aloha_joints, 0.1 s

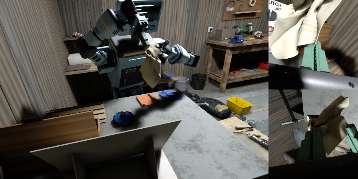R joints 149 32 -72 88 -98 97 141, 584 -163 432, 64 8 -77, -77 -5 -64, 3. L joints 111 18 -66 106 -141 37 62, 552 -132 336, 51 -86 -6, -81 -50 30, 2. Torso joints 361. Base. Camera 1261 -553 558, -83 38 -42, 44 89 -7
[1.946, 0.314, -1.157, 1.854, -2.463, 0.644, 1.077, 0.02, 2.593, 0.564, -1.262, 1.542, -1.702, 1.698, 2.464, 0.03, 0.361, 0.000, 0.000, 0.000]

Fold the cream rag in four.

[2.031, 0.370, -1.243, 1.834, -2.293, 0.561, 0.944, 0.00, 2.578, 0.575, -1.261, 1.561, -1.692, 1.696, 2.490, 0.00, 0.361, 0.000, 0.000, 0.000]
